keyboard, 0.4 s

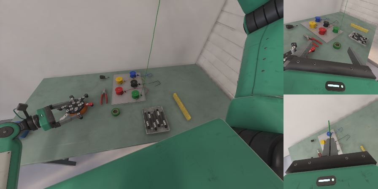R 86 21 609, -13 82 56, 98 21 -7, 1. L -388 452 268, 69 30 66, 70 -1 -72, 110. Base. Head -20 50. Camera 641, 0 77 64, 100 0 0

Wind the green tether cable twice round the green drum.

R> d1 f2 w1 x1
